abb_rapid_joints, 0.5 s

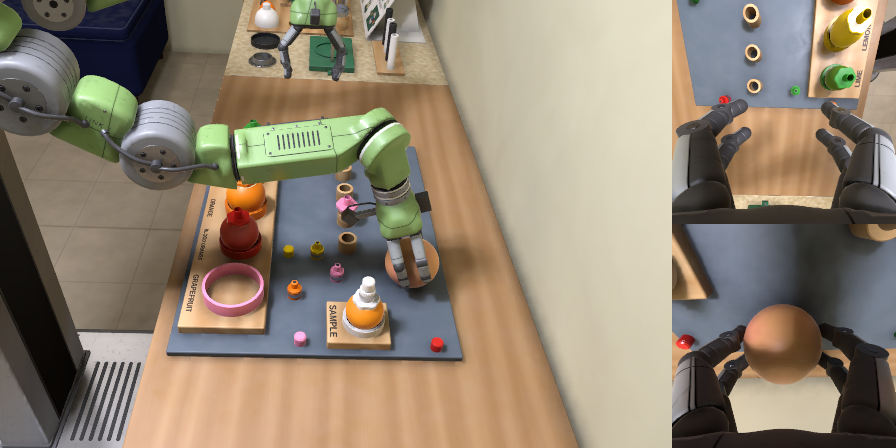R joints -7 35 9 52 25 -92 -56, 712 -135 917, 34 0 -94, 1 100 0, 76, tips 18 -47 147, 18 45 147, -18 44 147, -18 -46 147. L joints 15 -3 97 10 62 -136 39, 532 268 1062, 0 -19 -98, -100 0 0, 82, tips 18 49 146, 18 -49 146, -18 -48 146, -18 48 147. Torso joints 804. Base. Camera 519 -843 1604, 6 76 -65, 100 -3 6
T_ROB_R: MoveAbsJ [-6.6,35.2,9.0,52.4,24.7,-91.6,-55.7], vmax, fine, tool0;
T_ROB_R: g_MoveTo 76.5;
T_ROB_R: Set_thumb [18.2,-47.1,146.8];
T_ROB_R: Set_index [18.4,45.4,146.6];
T_ROB_R: Set_middle [-18.4,43.6,146.6];
T_ROB_R: Set_ring [-18.4,-46.1,146.7];
T_ROB_L: MoveAbsJ [14.6,-2.6,96.8,10.3,61.8,-135.6,39.0], vmax, fine, tool0;
T_ROB_L: g_MoveTo 81.7;
T_ROB_L: Set_thumb [18.3,49.0,146.4];
T_ROB_L: Set_index [18.4,-48.7,146.5];
T_ROB_L: Set_middle [-18.4,-48.4,146.4];
T_ROB_L: Set_ring [-18.4,48.4,146.5];
Set_torso [803.6];
Set_base [0.0,0.0,0.0];

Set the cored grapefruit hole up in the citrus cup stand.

T_ROB_R: MoveAbsJ [-1.5,22.3,19.5,66.2,49.3,-104.2,-50.0], vmax, fine, tool0;
T_ROB_R: g_MoveTo 61.6;
T_ROB_R: Set_thumb [18.2,-29.8,145.5];
T_ROB_R: Set_index [18.4,18.7,143.3];
T_ROB_R: Set_middle [-18.4,17.6,142.6];
T_ROB_R: Set_ring [-18.4,-18.8,143.6];
T_ROB_L: MoveAbsJ [18.7,-1.3,86.5,16.3,89.5,-141.9,46.1], vmax, fine, tool0;
T_ROB_L: g_MoveTo 114.3;
T_ROB_L: Set_thumb [18.3,65.3,146.5];
T_ROB_L: Set_index [18.4,-65.1,146.5];
T_ROB_L: Set_middle [-18.4,-64.8,146.5];
T_ROB_L: Set_ring [-18.4,64.7,146.6];
Set_torso [807.7];
